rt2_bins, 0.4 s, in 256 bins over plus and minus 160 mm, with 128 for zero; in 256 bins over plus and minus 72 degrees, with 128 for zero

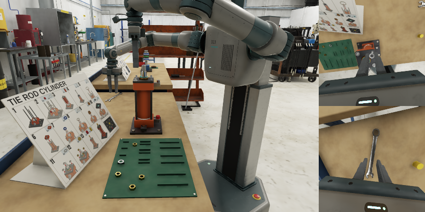R 483 -627 45, 0 0 -100, -66 76 0, 34. L 538 -140 293, 0 1 -100, -49 -87 -1, 19. Base. Camera 963 745 430, -50 -80 -33, -85 53 1

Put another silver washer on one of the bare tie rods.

0 128 128 128 128 128 128 187 128 128 120 128 128 128 254 128 128 128
